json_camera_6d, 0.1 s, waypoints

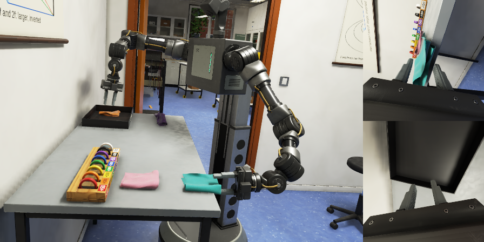R -402 -101 1615, -21 96 17, 85 9 52, 35. L 124 224 1033, -100 2 -7, 0 97 25, 50. Base. Camera 464, 9 -97 -25
{"right": {"position": [-0.402, -0.101, 1.615], "rotation": [-0.480, -0.256, 0.839, 0.851, 0.093, 0.516], "gripper": 0.035}, "left": {"position": [0.124, 0.224, 1.033], "rotation": [-0.077, -0.250, 0.965, 0.002, 0.968, 0.251], "gripper": 0.050}, "base": [0.000, 0.000, 0.000]}

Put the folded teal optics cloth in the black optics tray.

{"right": {"position": [-0.402, -0.101, 1.615], "rotation": [-0.480, -0.256, 0.839, 0.852, 0.093, 0.516], "gripper": 0.035}, "left": {"position": [0.121, 0.223, 1.032], "rotation": [-0.076, -0.249, 0.965, 0.003, 0.968, 0.250], "gripper": 0.044}, "base": [0.000, 0.000, 0.000]}
